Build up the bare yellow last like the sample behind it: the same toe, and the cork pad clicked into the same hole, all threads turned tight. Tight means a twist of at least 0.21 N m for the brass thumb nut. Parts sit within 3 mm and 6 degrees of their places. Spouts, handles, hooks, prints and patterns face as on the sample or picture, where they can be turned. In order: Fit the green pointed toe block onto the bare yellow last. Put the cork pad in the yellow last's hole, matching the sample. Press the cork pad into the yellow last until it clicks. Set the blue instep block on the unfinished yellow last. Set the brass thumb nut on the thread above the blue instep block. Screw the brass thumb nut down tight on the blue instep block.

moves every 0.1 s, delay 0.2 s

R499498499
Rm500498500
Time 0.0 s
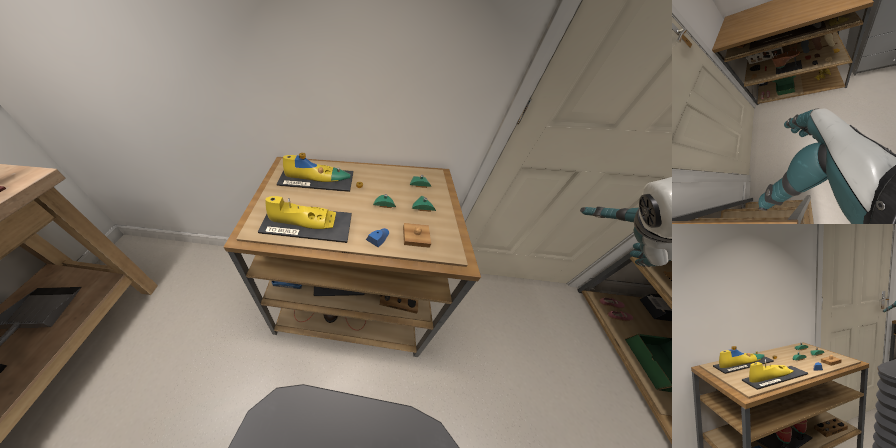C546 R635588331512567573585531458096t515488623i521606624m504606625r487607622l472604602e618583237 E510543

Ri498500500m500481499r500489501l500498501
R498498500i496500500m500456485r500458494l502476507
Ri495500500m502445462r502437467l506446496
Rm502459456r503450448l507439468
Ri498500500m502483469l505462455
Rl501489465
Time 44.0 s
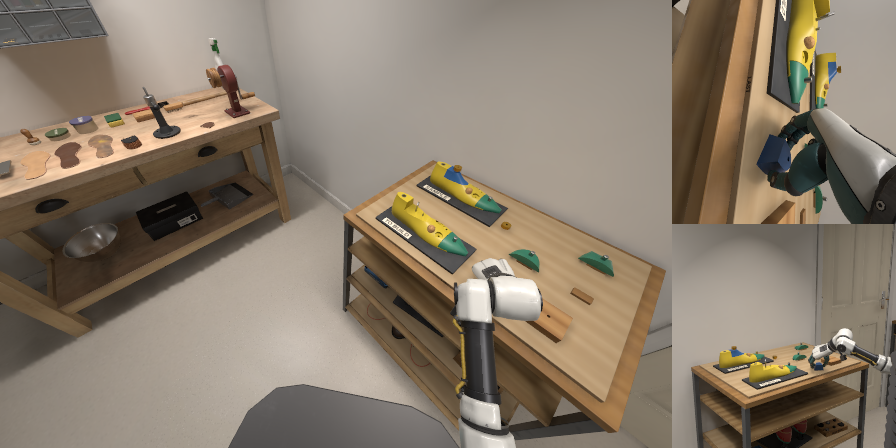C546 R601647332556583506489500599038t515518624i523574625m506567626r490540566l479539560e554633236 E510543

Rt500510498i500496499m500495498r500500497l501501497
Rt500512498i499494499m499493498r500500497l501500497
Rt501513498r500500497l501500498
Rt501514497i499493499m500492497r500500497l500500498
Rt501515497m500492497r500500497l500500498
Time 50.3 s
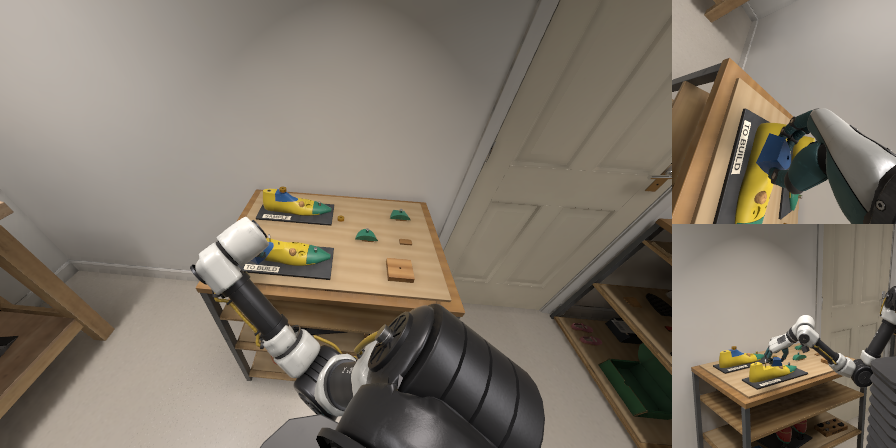C539 R449622370531583546417499556033t515521625i524572625m506566625r490543556l478542551e496629292 E444538

R500487514500521500500
R501487514500521500500
R501488514501520500500
R501489515501520499500
R500490515500520499500
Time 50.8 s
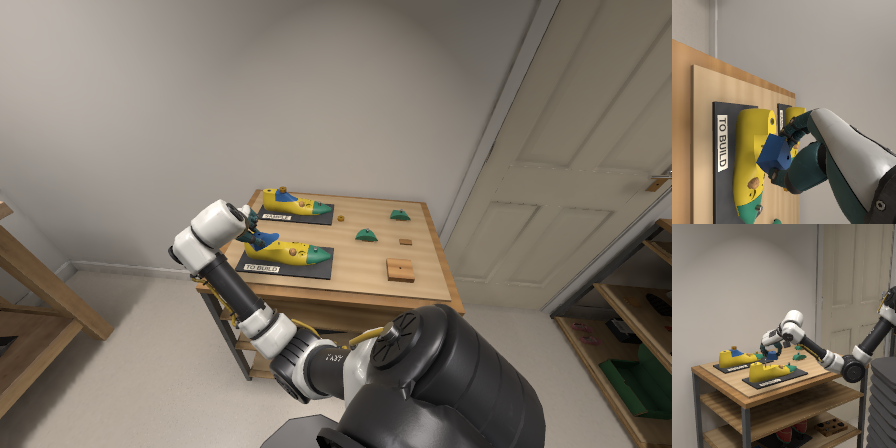C539 R450617376544583534439500579033t515521625i524572625m506566625r490543556l478542551e488623297 E444538

R500490515500520500500
R501491514500520500500
R502492514501520500500
R501494515501520500500
R501496515500520500500
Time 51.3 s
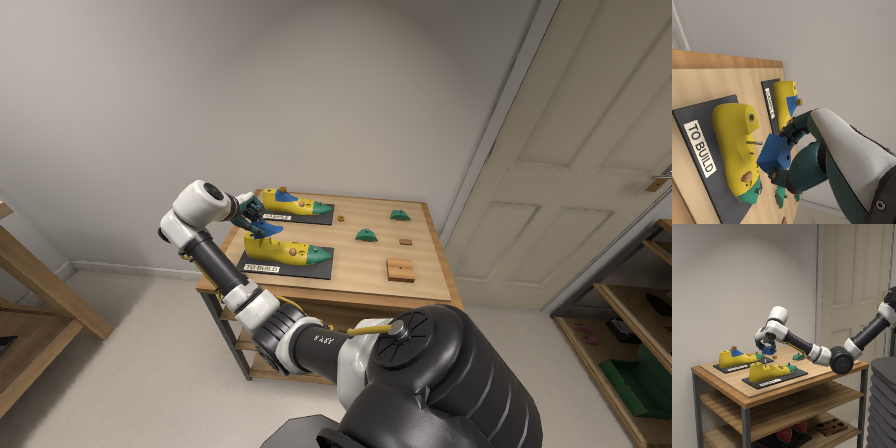C539 R451613384553583517470500595033t515521625i524572625m506566625r490543556l478542551e480614305 E444538

R501501514500519500500
R502506513500518500500
R501514508501512500500
R501517504501507500500
R500514500
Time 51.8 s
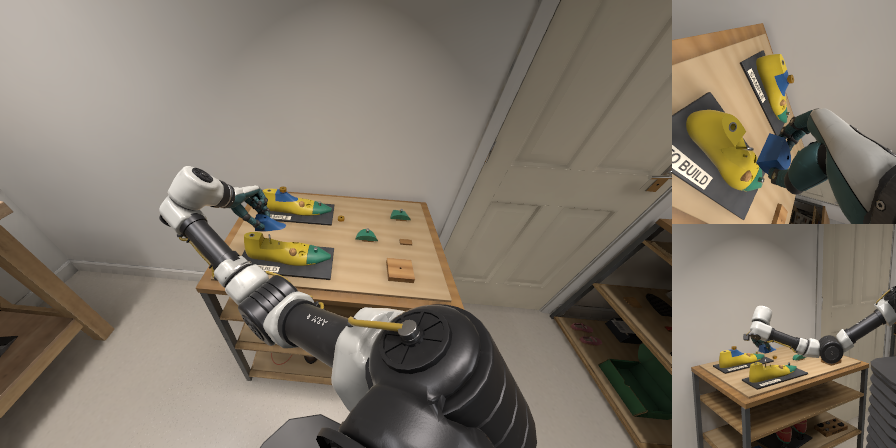C539 R452614391556583499503500600033t515521625i524572625m506566625r490543556l478542551e474603313 E444538

hold
R500499498
hold
hold
hold
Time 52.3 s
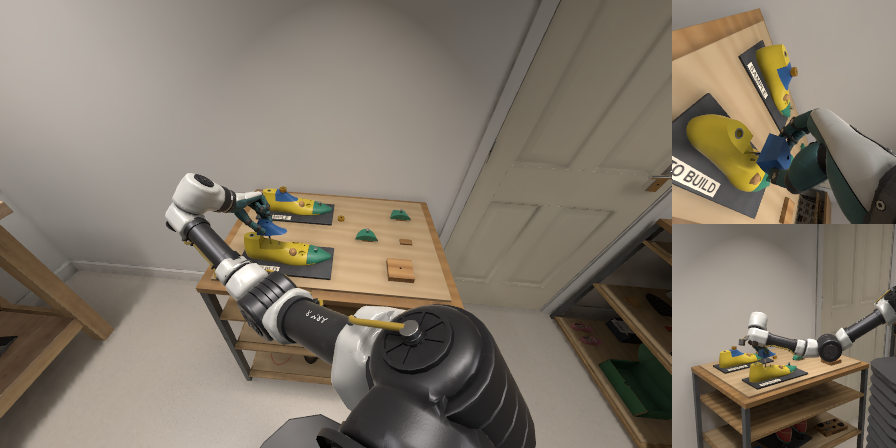C539 R452619392556583496509499600033t515521625i524572625m506566625r490543556l478542551e474602314 E444538

R501501499500500501500
R501505499500501501500
R501508499t501520495
R501508499499502501500
R500508499
R501507499
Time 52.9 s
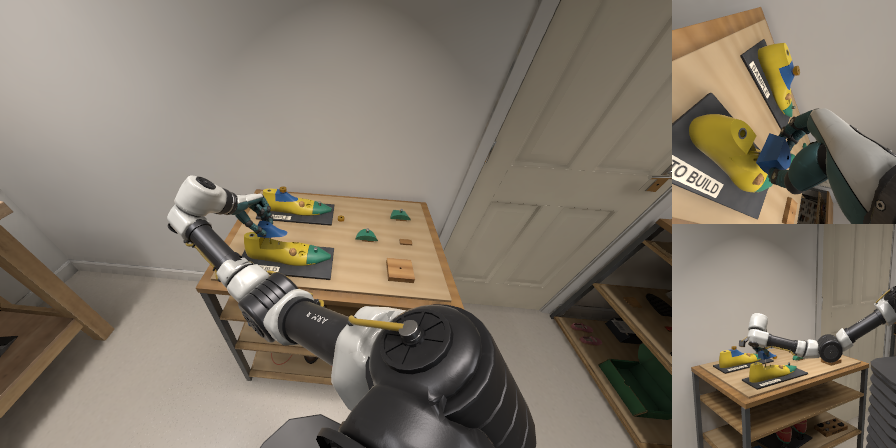C539 R452622392555583495510500600033t515521625i524572625m506566625r490543556l478542551e475603313 E444538

R500506499
R501506499
R500503499
R500502499
R499500498
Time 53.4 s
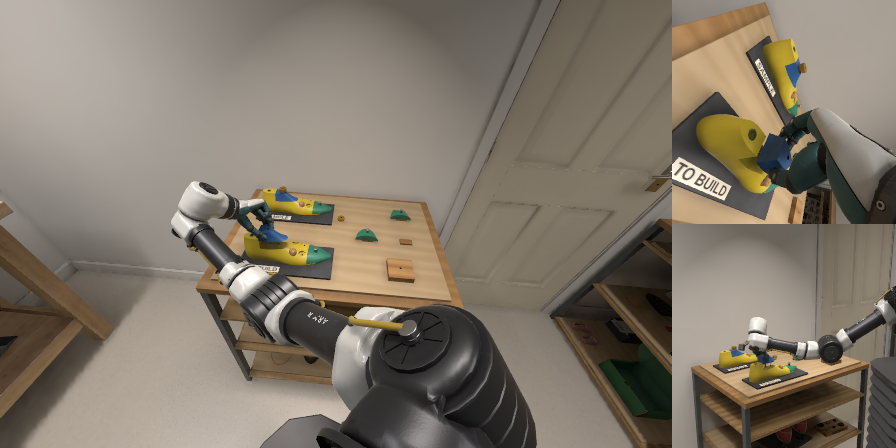C539 R452626392555584494511501599033t515521624i524572625m506566625r490543556l478542551e475603313 E444538

R500500498
R500501498
R501501499
R501501498
hold
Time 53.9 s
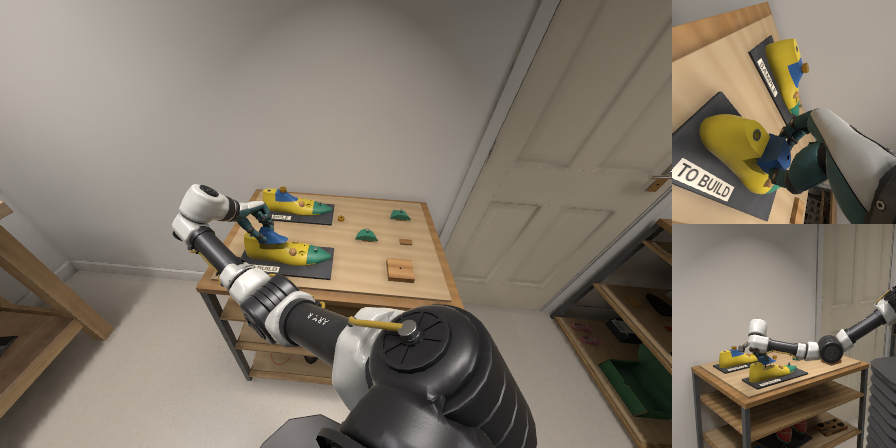C539 R452628392555584494511501599033t515521624i524572625m506566625r490543556l478542551e475604313 E444538

hold
R500497499
hold
R500501499
R500509498501500499500
R501513498
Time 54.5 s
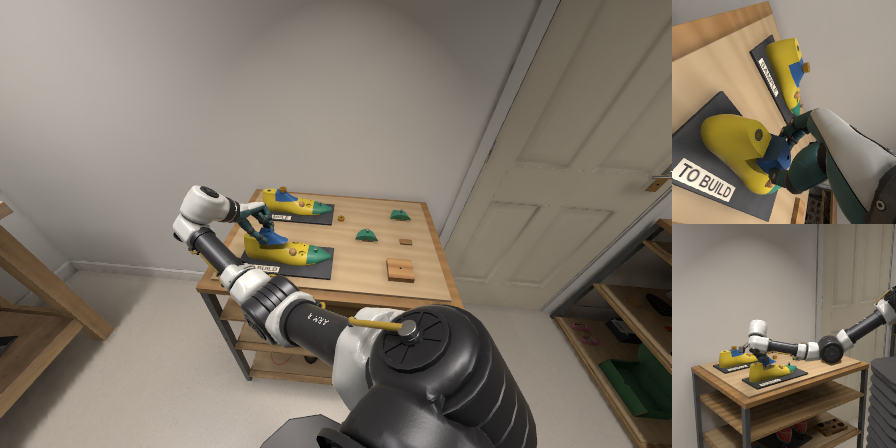C539 R452629392555584494511500599033t515521624i524572625m506566625r490543556l478542551e475604313 E444538

R500512498
R500506499
hold
hold
hold
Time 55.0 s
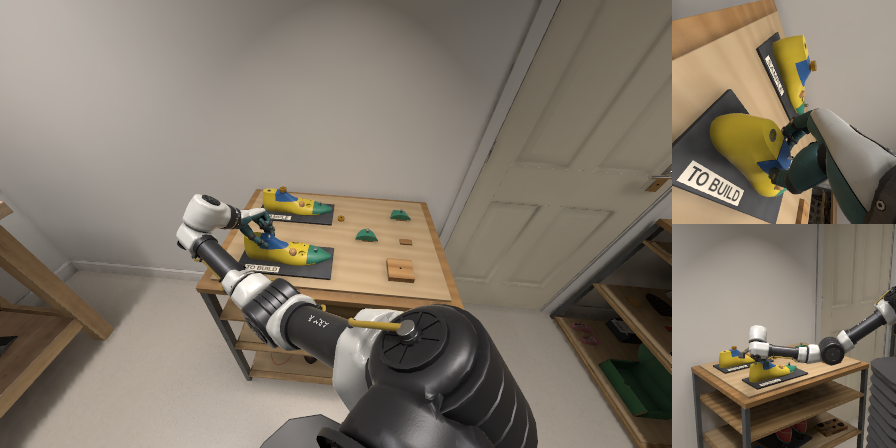C539 R452634392555583494511500599033t515521624i524572625m506566625r490543556l478542551e476605312 E444538

hold
Rt500515497i499492499m500493498
Rt500505499i500497499m500498499
Rt500499500i500501500m500501500
R501499499t500497500i500503500m500503500
Rt500496500i500505500m500505500
Rt500491500i500510500m500514500r500499502l500498504
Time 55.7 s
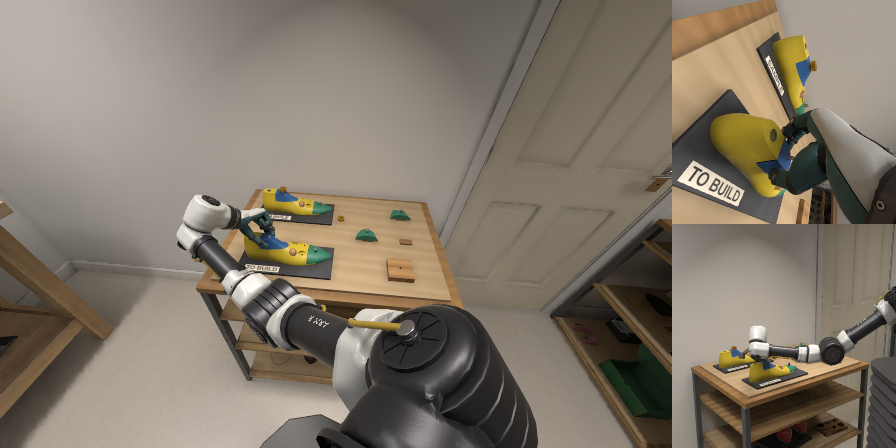C539 R452634392555583494511500599036t515519625i524573625m506568626r490543556l478542551e476605312 E444538

R500498498t500494500i500506500m500511500r500498506l500499503
Rt500497500i500502500r500499504l501498506
Rt500501500i500499500
Rr500500502l500500503
R501496499t500506500i500495500m500495500r500499505l500500503
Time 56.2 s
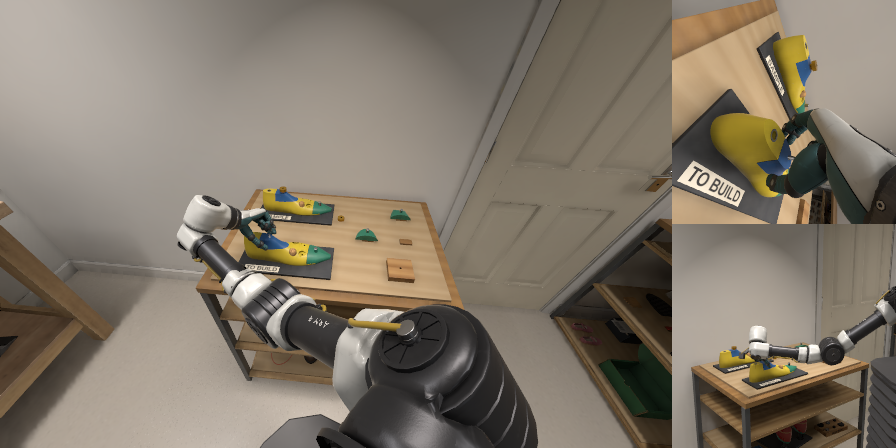C539 R452634392555583494511500599054t515512625i524581626m507580626r490541561l478540555e476605312 E444538

R501489499t501507499i500497500m500496499
R504481501500500501500t502522496i499490499m499489497r500500501l501500500
R515478510500499505500t500505499i500496499m500496499r500500501l501500500
R528479521500497508500t499496501i501500500m500501501
R540484531500495511500t499490502i501503501l500500501
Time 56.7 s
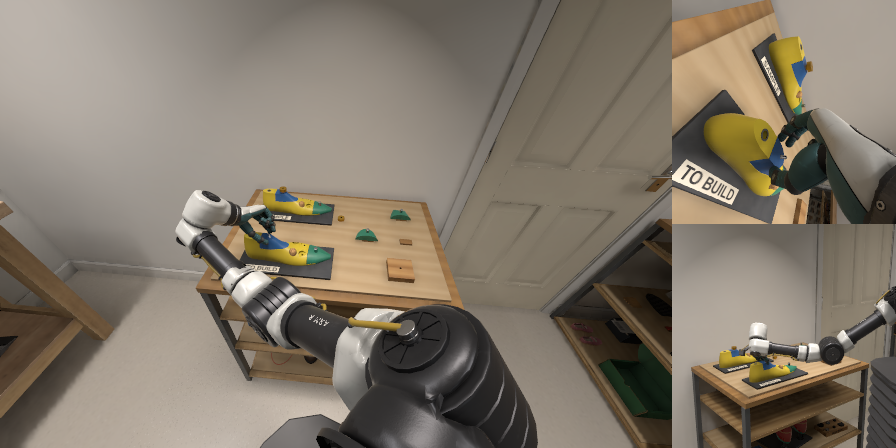C539 R453630393554584494511500599033t516525623i523573625m506572624r490541565l479539559e476605313 E444538

R545488535499494512500t500494501
R547492536499493512500t500498500
R547495536500493512500
R547497536500494513500
R547498536500494513500
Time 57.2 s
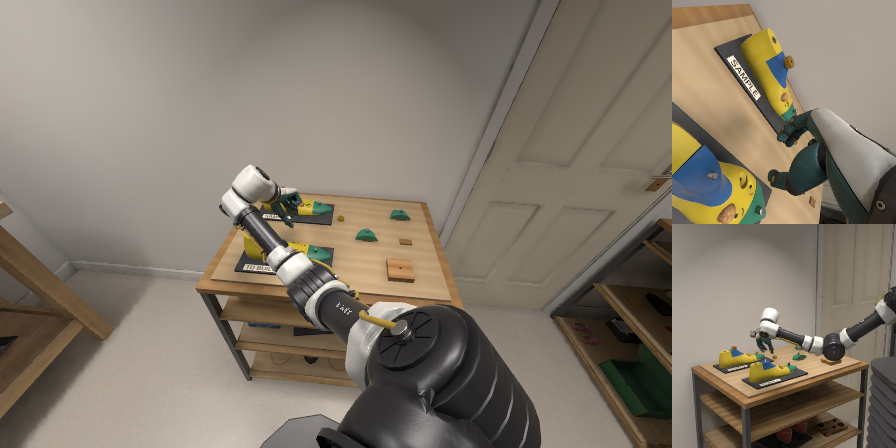C539 R472625409538592498501502600042t515518624i524575626m506575626r490540566l479539560e494608323 E444538

R546500535500494513500
R546503535500494513500
R546505535499494513500
R545508535499494513500
R544514534500494513500
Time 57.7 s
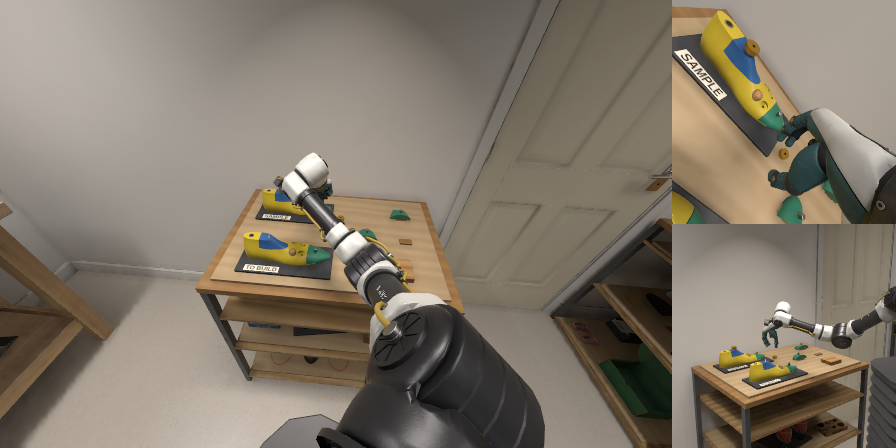C539 R494626427518598500490502600043t515518624i524575626m506575626r490540566l479539560e523602334 E444538

R540521530500494512500
R528525520500496508500
R514525510501498504500
R503517502
R500507498
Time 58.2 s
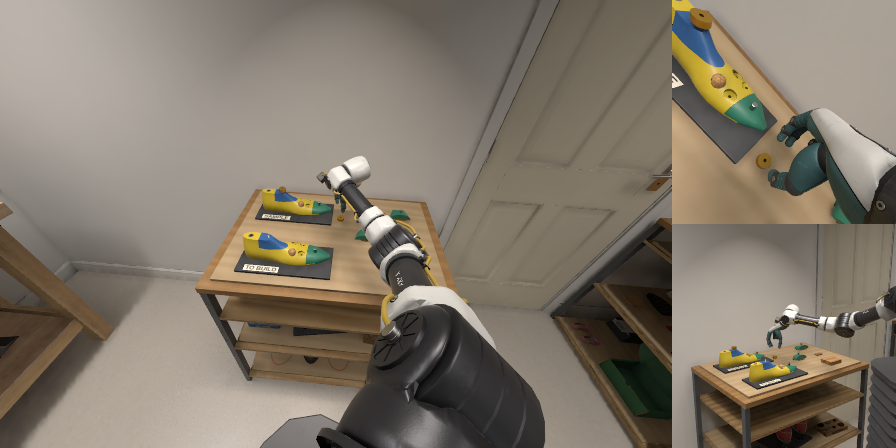C540 R511636441500600499481501598043t515518624i524575626m506575626r490540566l479539560e535592339 E444538

hold
R501498497500500500500
hold
hold
R500506498500501500500
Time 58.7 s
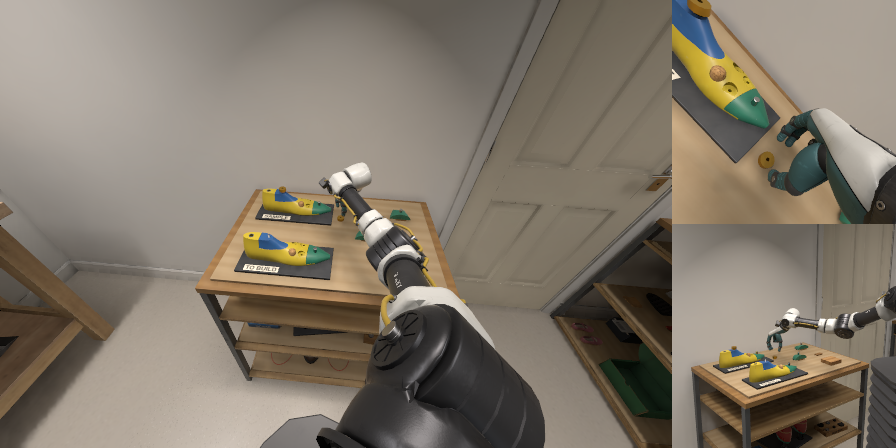C539 R512639442500600500481500598043t515518624i524575626m506575626r490540566l479539560e534593339 E444538

R500514498
R500520498500501500500
R500521498500501500500
R500518497
R500511497
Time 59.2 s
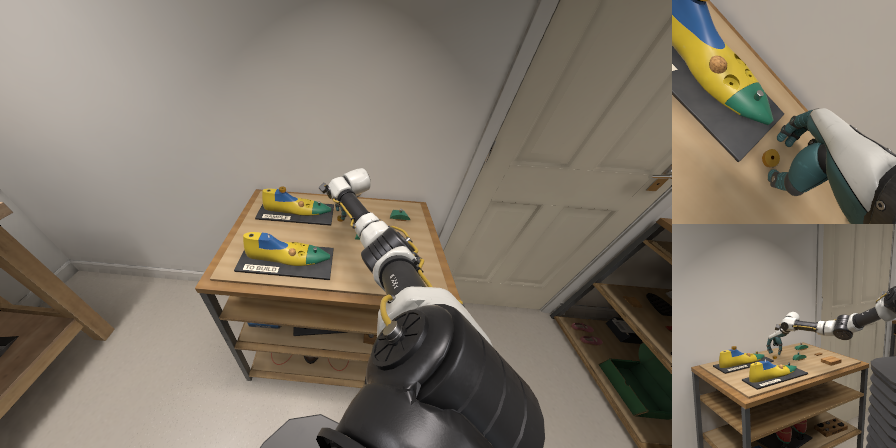C540 R512647442500600500482500598043t515518624i524575626m506575626r490540566l479539560e530595338 E444538

R500504497
hold
hold
Rt500505500i500493500m500495500
hold
Rt500505500i500493500m500494500
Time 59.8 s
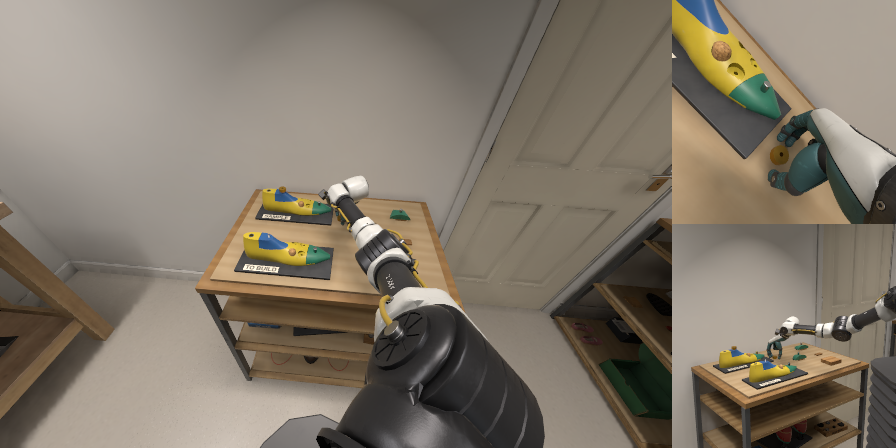C540 R512650442500600500483500598042t515518624i524575626m506575626r490540566l479539560e529595338 E444538

Rt500504500i500493500m500494500
Rt500504500i500493500m500494500
Rt500504500i499493500m500494500
Rt500504500i499498499m500494500
Rt501500500m500494500
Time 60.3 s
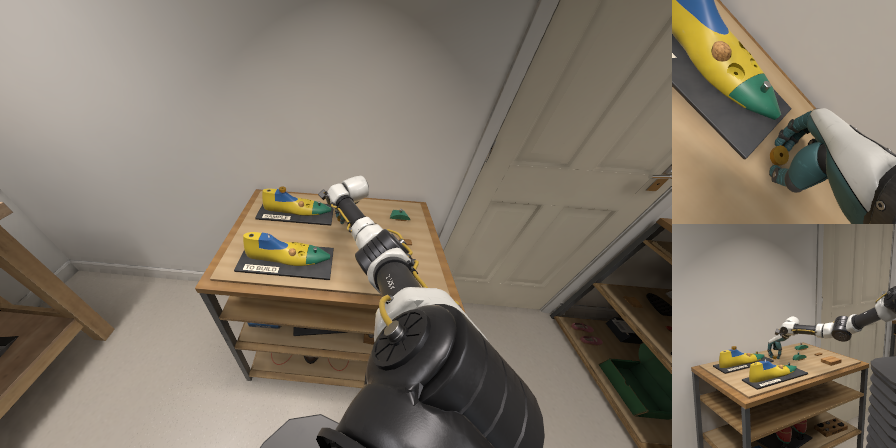C540 R512650442500600500483500598025t515525624i524563626m506566626r490540566l479539560e529595338 E444538

Rt500502499i500496499m500499499
Rt501513497i499491498m500495497r500500499l500500499
Rt501524493i498487496m499492495r500500497l500500497
Rt502527491i498487495m499489495l501500497
Rt503526492r500500497
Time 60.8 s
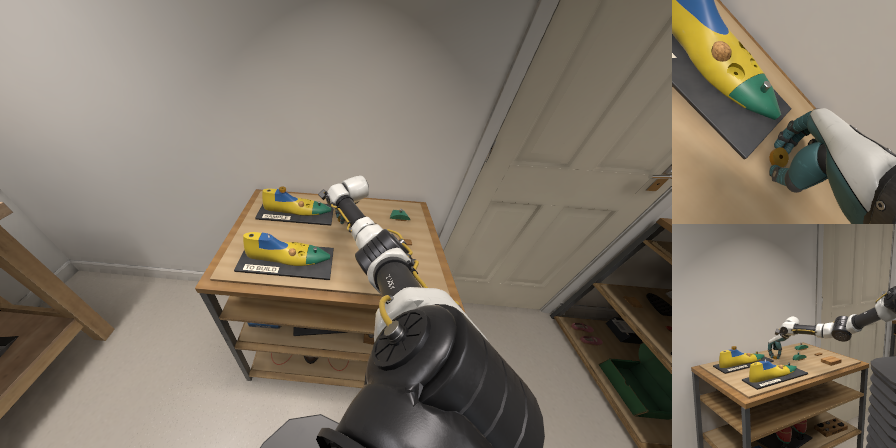C540 R512650442500600500483500598022t515525624i524561626m506562625r490540566l479539560e529595338 E444538

Ri498486496r500500497l501501498
Ri497486495l500500498
Rt504526491m500489495r500500497l500500498
Rr500500497l500500498
Rt505527490i497485494l500501498
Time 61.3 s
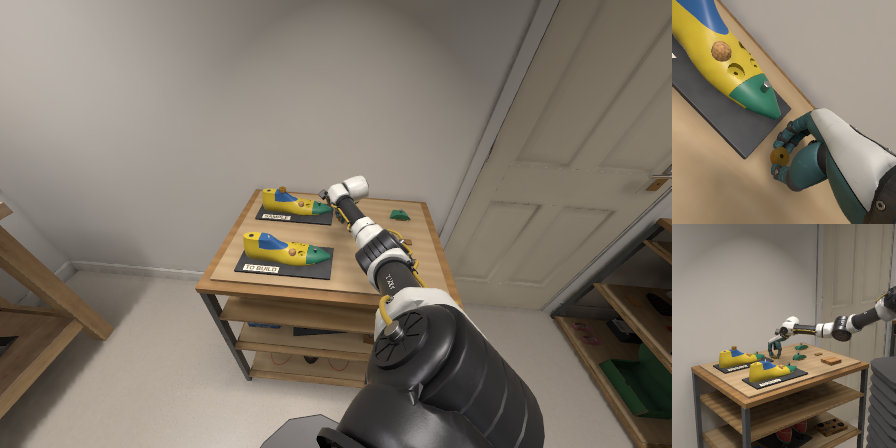C540 R512650442500600500483500598019t514527624i525560626m506561625r490540561l479540555e529595338 E444538

Rt505528490m500488495r500501498l500501498
Rl500501498
R501497497i497484494r499501498
hold
hold
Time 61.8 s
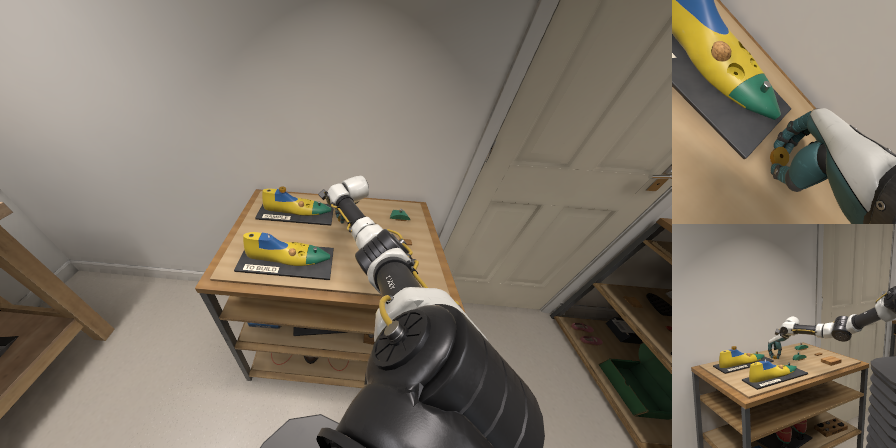C540 R512650442500600500483500598019t514527624i524560626m507562625r491541558l479541552e529595338 E444538

Rr500502499l500501499
hold
hold
R498487496500498500500
R495478493500495500500
R489473487501490500500
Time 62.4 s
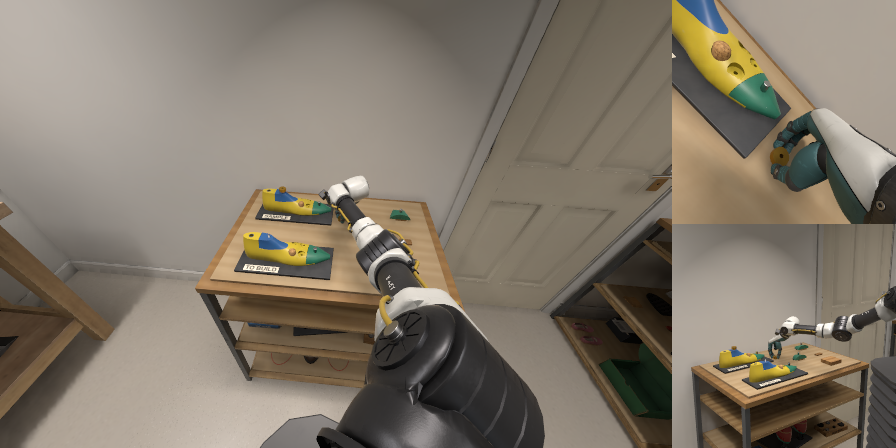C540 R511649441500600500482500598019t514527624i525560626m507562625r490543556l478542551e530595338 E444538

R483475481500484500500
R479476479500481500500
R478478479500480500500
R478481478500480500500t505529490
R478481479499480500500
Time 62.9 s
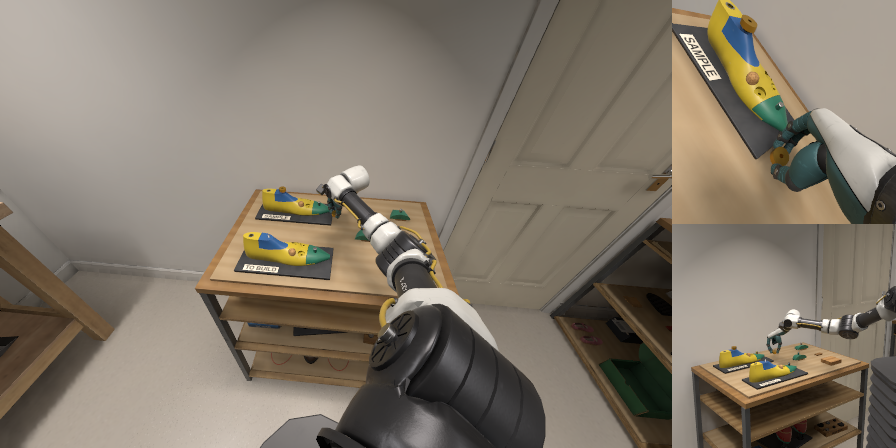C539 R503638434500600500458500591019t514527624i525560626m507562625r490543556l478542551e541594336 E444538

R479482479499480501500
R478482480499479501500
R479483479500480500500
R477483479500480500500
R478484479500480500500
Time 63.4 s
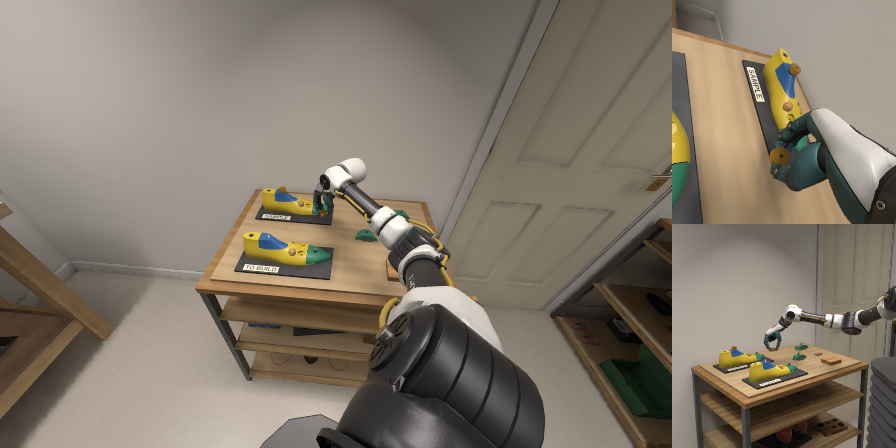C539 R493631426500600500432500573019t515527624i525560626m507562625r490543556l478542551e546591337 E444538

R478484480500480501500
R478485479500480501500
R478486479499480500500t506529490
R478487479499480500500
R478487480500480500500
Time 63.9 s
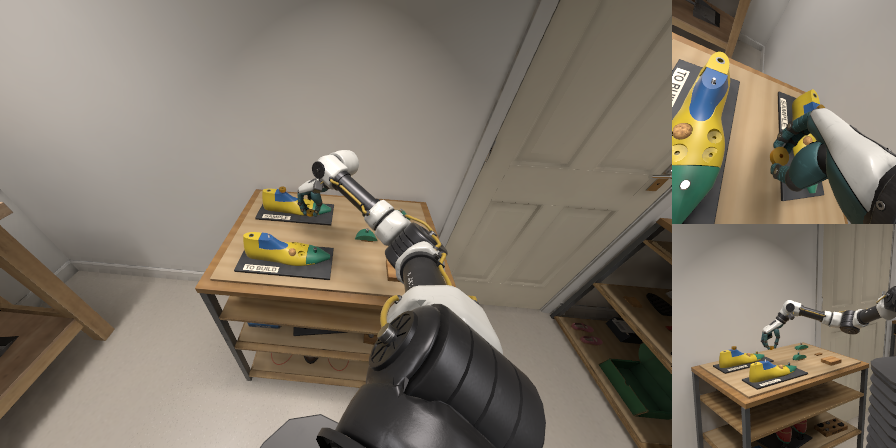C539 R482625416500600500411500546019t515527624i525560626m507561625r490543556l478542551e544590338 E444538

R478487479500480500500
R478487479500480500500
R478488479499480500500
R478489479500480500500
R478490479500480500500
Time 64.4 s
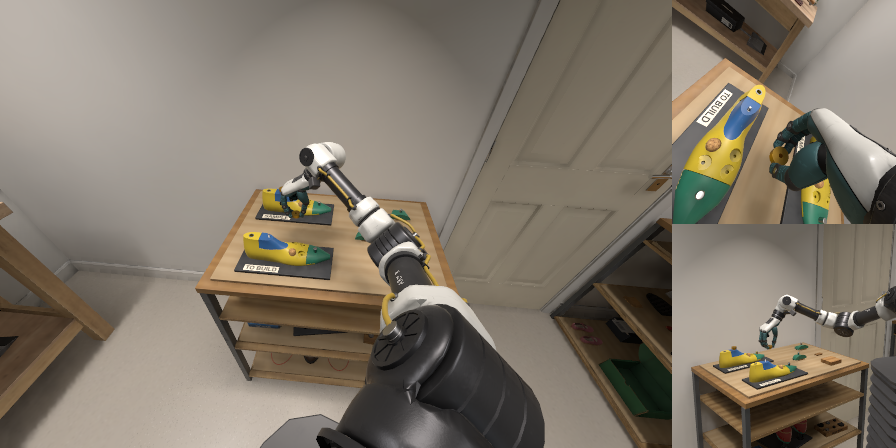C539 R471619407501600500401501514019t517527624i525561626m507561625r490543556l478542551e535591339 E444538

R478491479500480500500t503529489i496483493m499489495
R478492479499480500500
R478494479499480500500
R479499480500481500500
R481504481500482500500
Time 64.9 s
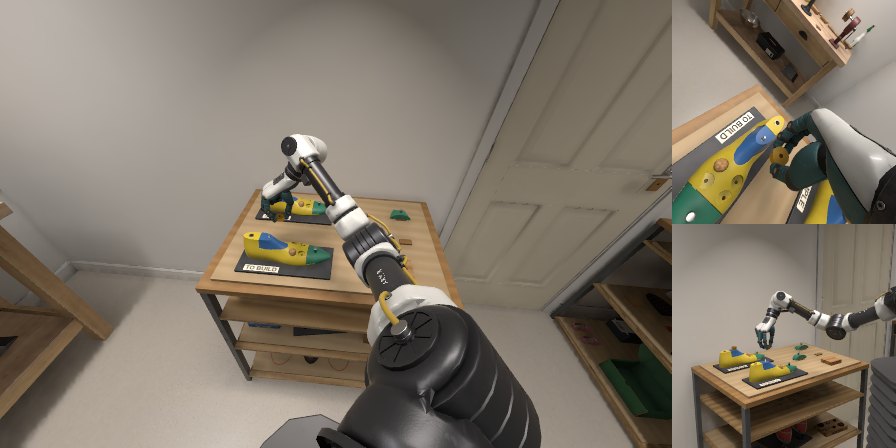C539 R459616397501600499403501476019t516527624i525561626m506561625r490543556l478542551e519592340 E444538

R486511486500487500500
R493515492500493500500
R498512496500498500500
hold
hold
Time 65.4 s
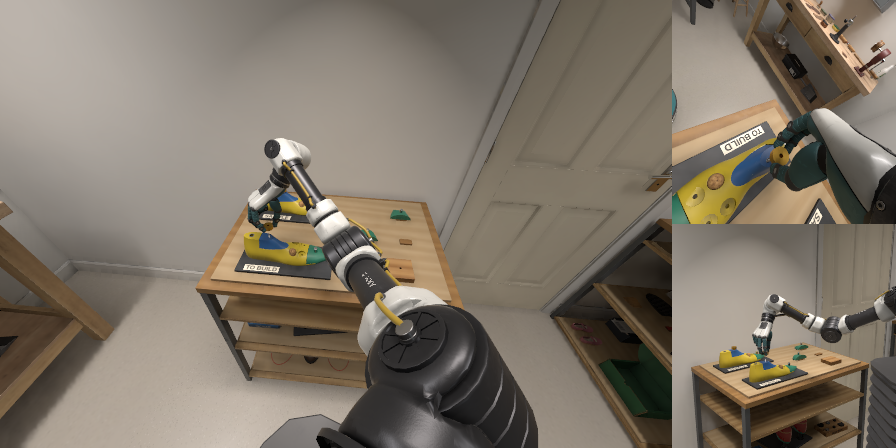C539 R453622391501600500409501458019t516527624i525561626m506561625r490543556l478542551e511594338 E444538

hold
R500502499498500499500
R499506500497500498500
R498508500496500498500
R499507499
R500506498499500499500
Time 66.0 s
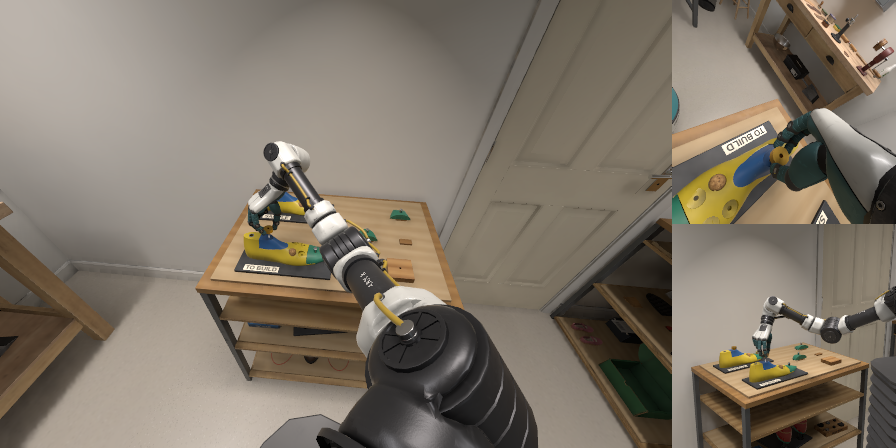C539 R453624392502600497409501458019t516527624i525561626m506561625r490543556l478542551e508593338 E444538

R501505498
R501502498
hold
hold
R501498498
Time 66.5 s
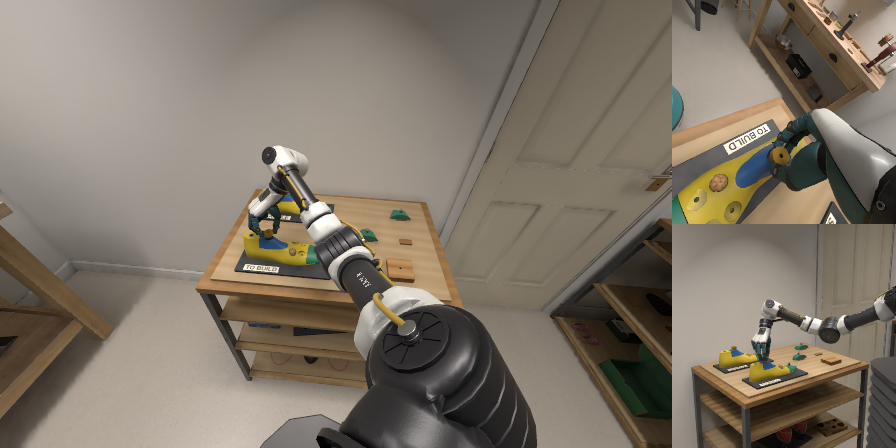C539 R453627392503600495409501458019t516527624i525561626m506561625r490543556l478542551e507593338 E444538

hold
R501498499500510500500t503529489m500489496
R501498499500528499500
R501498499501539499500
R501498499501534500500
R501498499500526500500
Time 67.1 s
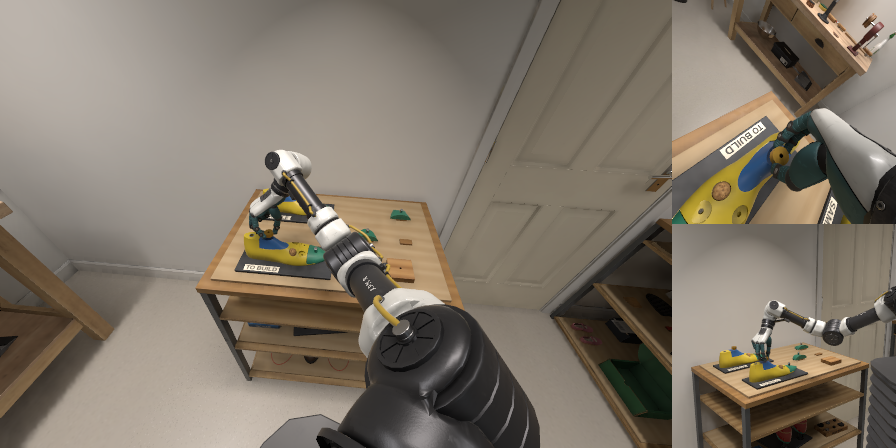C539 R453627392503600494402502480019t514528624i525561626m507562625r490543556l478542551e512597337 E444538

R500498499500520500500
R500498499500519500500
R501498499500519500500
R501498500500519500500
R501498500500519499500t506528489i496483493m499488494
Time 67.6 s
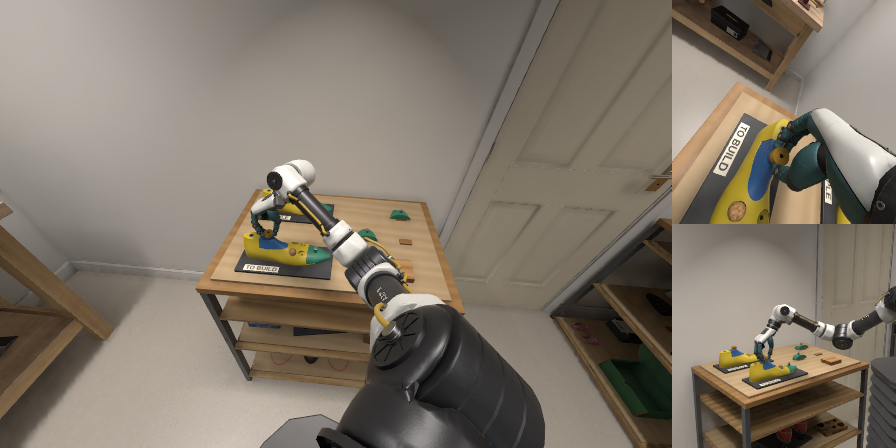C539 R453627392500600494403501524019t513528624i525560626m507562626r490543556l478542551e525604333 E444538

R501498499500519499500
R501498499500519500500
R501498499500519500500
R501498499500519500500
R501498499501518499500
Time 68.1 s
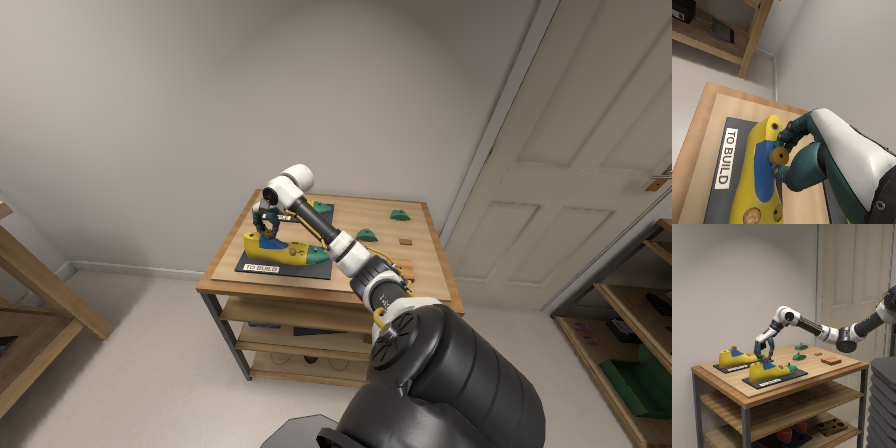C539 R453627392498600494414502551019t515527624i525560626m507562625r490543556l478542551e527607330 E444538

R501498499501518499500
R501498499500519499500
R501498499500519500500
R501498499500519500500
R501498499500519500500
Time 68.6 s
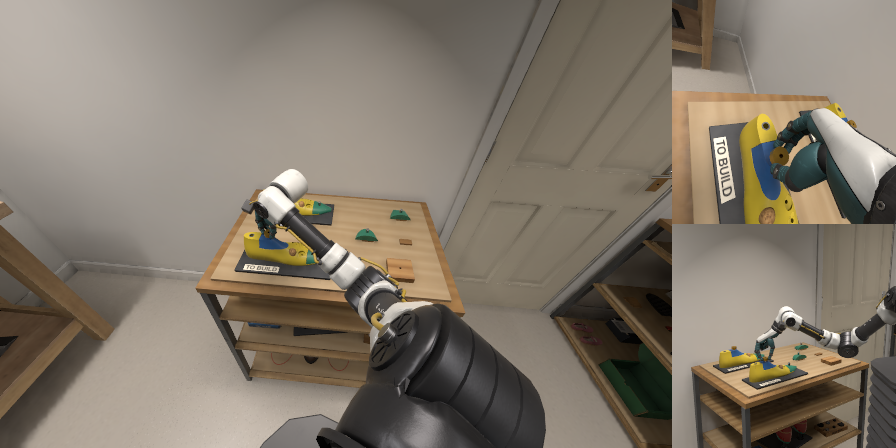C539 R453627392497600495435502576019t515527624i525561626m507561625r490543556l478542551e524612326 E444538

R501498499500519499500
R501498499500519499500
R501498498500518499500
R501498498500518500500
R501498499500519500500
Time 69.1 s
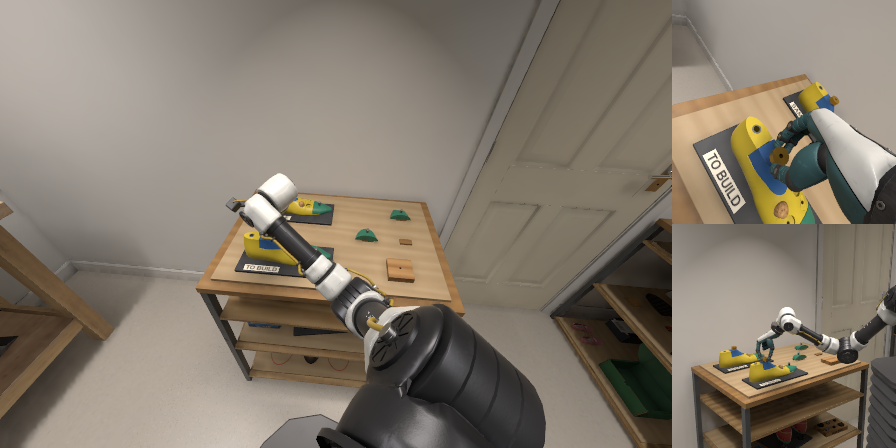C539 R453627392495600496465502594019t515527624i525560626m507561625r490543556l478542551e515616321 E444538

R501498498500519500500t506529489i496482493m499489496
R501498498500519499500
R501498498500519499500
R501498498500519500500
R501498498500518500500
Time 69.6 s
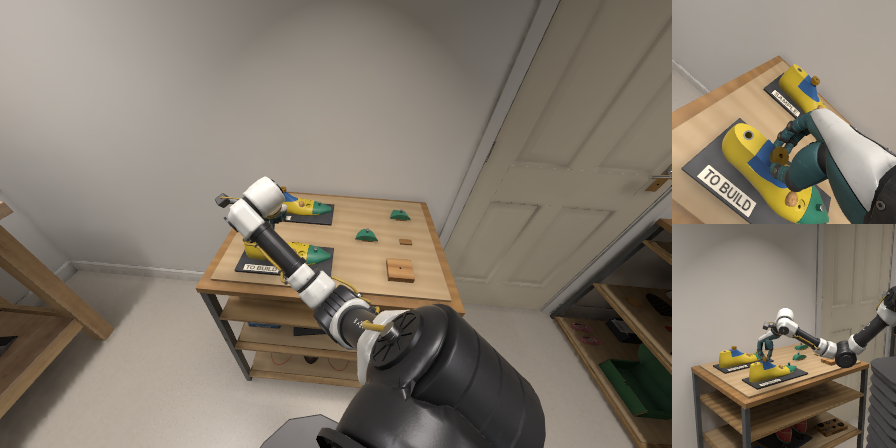C539 R454627392494600498497502600019t516527624i525561626m506561625r490543556l478542551e505618317 E444538

R501498498500516500500
R501498499500510499500
hold
R501498499500501500500t503529490
hold
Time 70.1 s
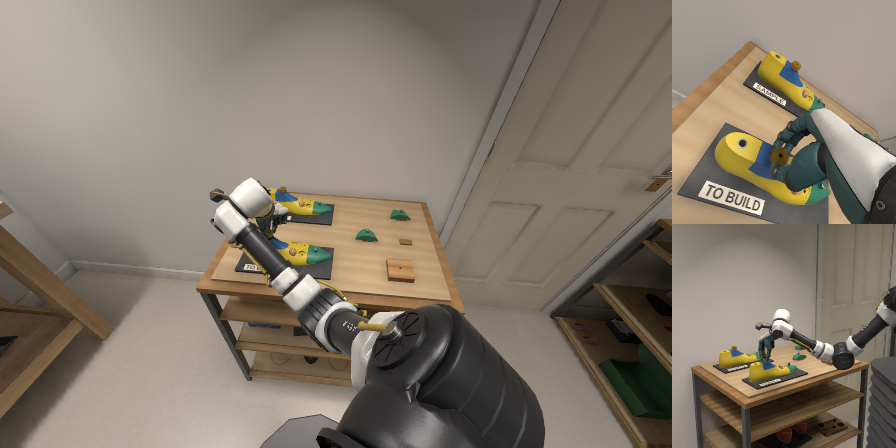C539 R454627392494600499518502598019t517527624i525561626m506561625r490543556l478542551e500617316 E444538

hold
R501498498500507500500
R501498498500514500500
R501498498500519500500
R500498498500519500500
R501498498500519500500
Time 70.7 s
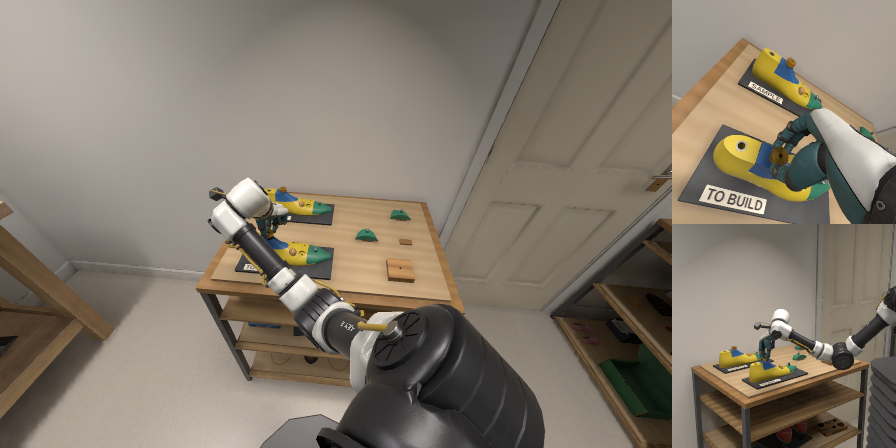C539 R454627392494600500527502596019t516527624i525560626m506561625r490543556l478542551e497617315 E444538

R501498498500519500500
R501498498500519500500
R501498498500518500500t502523493i496487495m500493497
R501498498500511500500t501508498i499496499m500498499
Rt500499500i500501500m500501500
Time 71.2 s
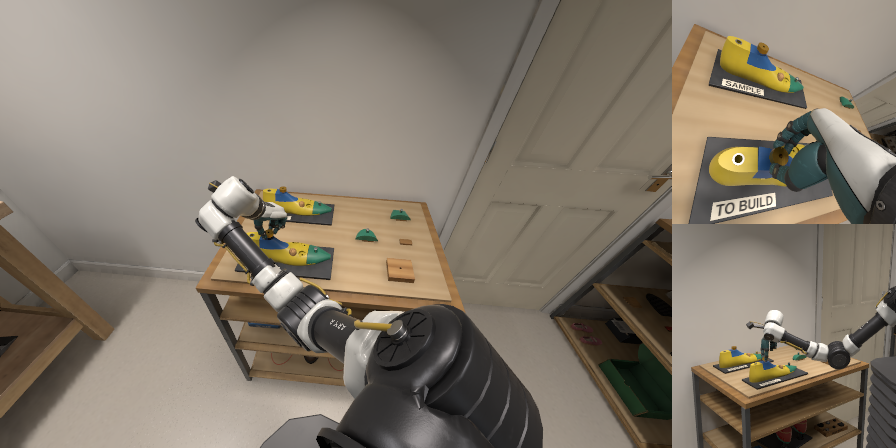C539 R454627392494600502559502581019t516527624i525560626m506561625r490543556l478542551e488613315 E444538

Rt500497500i501503500m500503500
R500498499500500500500t500496500i500505500m500505500
R500498499i499507500m500506500r500498504l500498504
Rt500499500m500504500r500499504l500499503
Rt500503500i499502500r500498507l501498506
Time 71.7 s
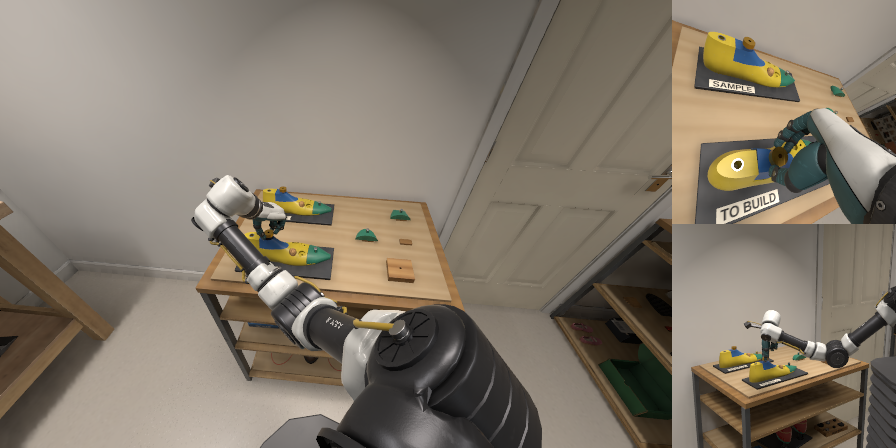C539 R454627392494600502564502577028t516523625i525565626m507565625r490543556l478542551e487612315 E444538

Rt500498500i500506499m500506500l500500503
R500498498500496498500t499490500i500512499m500513500r500500503l500500503
R499498498499492497500r500500502l500500502
R499497498499490496500r500500502
R499497498499487496500
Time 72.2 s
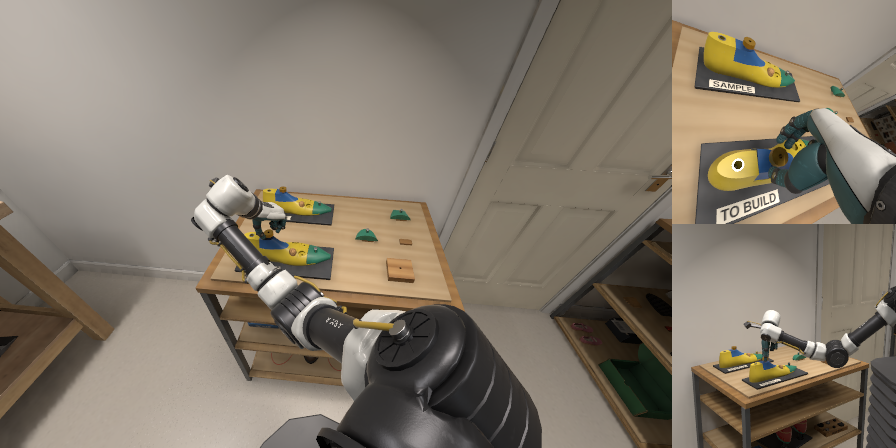C539 R454627392495600502563501578039t515520625i524574625m507574625r490541563l478540557e487612315 E444538

R499498498499474497500r500500502l501500501
R500499499500458499500
R501498499500449500500l500499501
R501497499500447500500l500499501
R500497499500446500500
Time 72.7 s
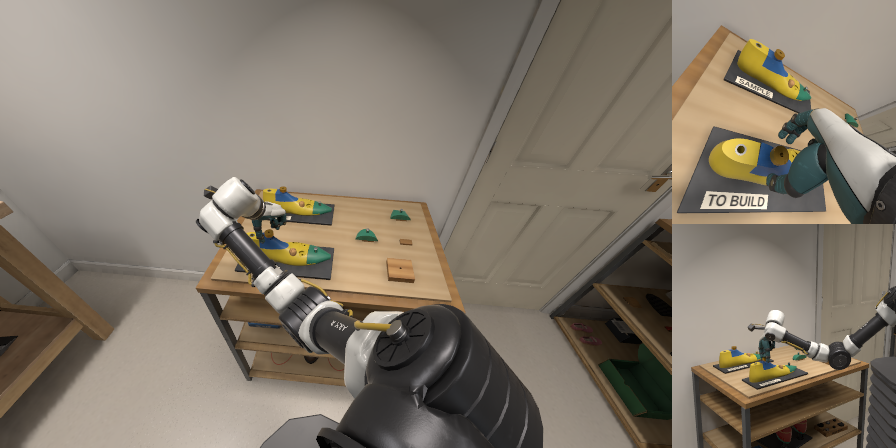C539 R454627392500600500521500598053t515512625i524581625m507581625r490541566l479540559e498617315 E444538

R500498499500446501500
R500498498500446501500
R500498498500446501500
R500497498499446501500
R500497499499446501500
